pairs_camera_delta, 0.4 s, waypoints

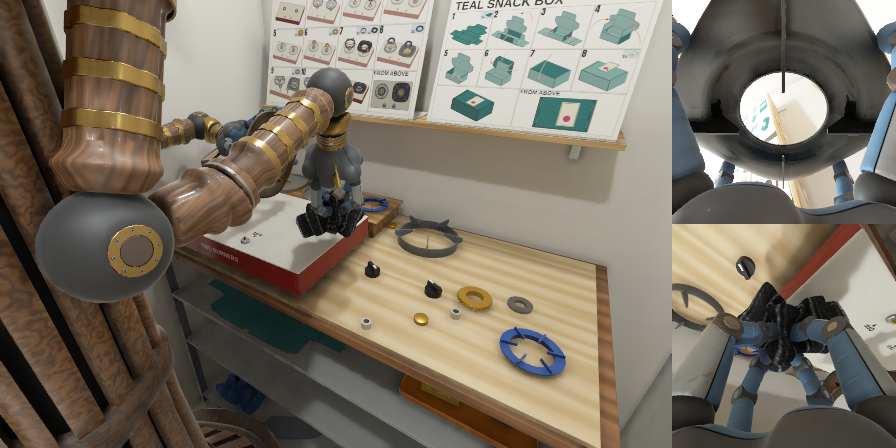R -2 -44 801, 3 65 76, -78 -45 42, 18, tips 0 -20 175, 18 2 175, -5 18 176, -22 -3 177. L -177 -181 929, 84 42 -35, -35 91 24, 195, tips 0 127 167, 128 0 167, 0 -127 167, -126 0 168. Base. Camera 1362, -1 -88 -47

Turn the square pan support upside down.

R: position x=+0 y=+0 z=-1 rotation rx=+0.3 ry=-0.3 rz=+0.3 grip=-14 thumb thumb_x=+0 thumb_y=+31 thumb_z=-23 index index_x=-43 index_y=-1 index_z=-38 middle middle_x=+5 middle_y=-45 middle_z=-41 ring ring_x=+47 ring_y=+3 ring_z=-41 | L: position x=+4 y=-21 z=-26 rotation rx=-5.6 ry=+11.6 rz=-12.4 thumb thumb_x=+0 thumb_y=-42 thumb_z=+11 index index_x=-65 index_y=+1 index_z=+13 middle middle_x=+0 middle_y=+65 middle_z=+13 ring ring_x=+63 ring_y=+0 ring_z=+13 | base forward=+0 left=+0 turn_left=+0.0
